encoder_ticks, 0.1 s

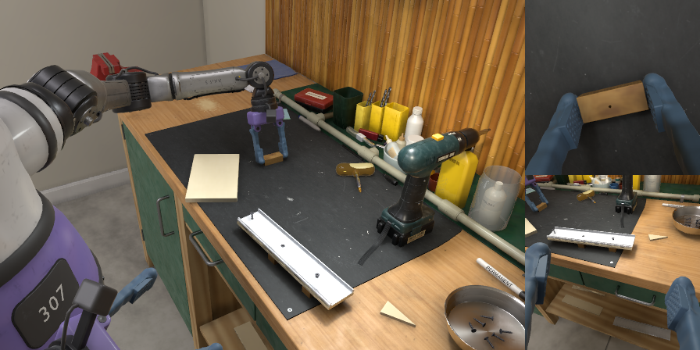R joints 19 8 -10 139 -119 86 4, 389 -47 1097, 37 88 -30, 83 -46 -31, 100. L joints -32 65 43 81 -93 88 -73, 323 665 883, 23 -25 -94, -75 -67 0, 53. Torso joints 245. Camera 571 -353 1513, -22 81 -55, 97 26 0
2266,2142,1931,3631,690,3032,2097,100,1681,2786,2532,2970,991,3048,1215,53,245

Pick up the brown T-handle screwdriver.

2266,2142,1931,3631,690,3032,2097,100,1681,2786,2532,2969,991,3048,1215,43,245
